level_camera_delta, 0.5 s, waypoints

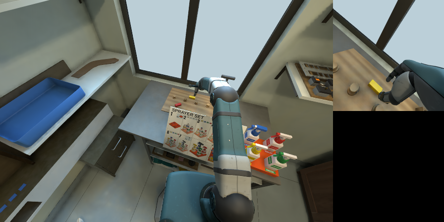R 241 730 759, -13 99 3, 26 1 96, 19, tips 15 23 124, 16 71 125, 6 43 74. Base. Camera 825, 0 79 61, 100 0 0

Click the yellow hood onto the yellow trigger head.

R492541522501502502501t500500500i500500500m500500500 B500500500
